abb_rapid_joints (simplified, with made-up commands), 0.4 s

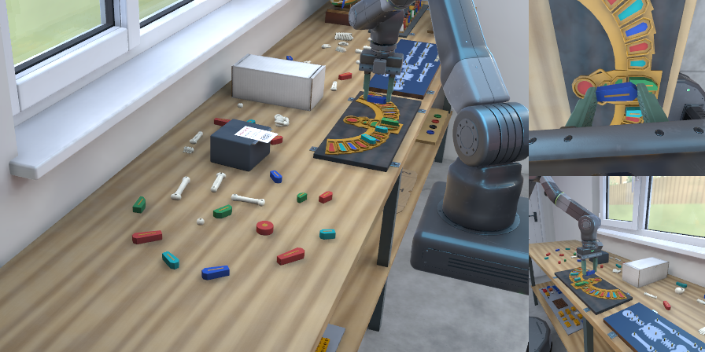R joints 51 53 68 0 59 34, 388 -505 91, 0 1 -100, -100 -9 0, 51. Torso joints 427. Base. Camera 35 1392 833, 30 -83 -47, -94 -35 3
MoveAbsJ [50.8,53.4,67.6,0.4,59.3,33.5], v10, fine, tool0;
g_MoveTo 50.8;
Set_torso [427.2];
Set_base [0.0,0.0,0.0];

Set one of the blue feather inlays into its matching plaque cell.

MoveAbsJ [54.6,62.1,50.3,0.4,67.8,-3.7], v300, fine, tool0;
g_MoveTo 42.3;
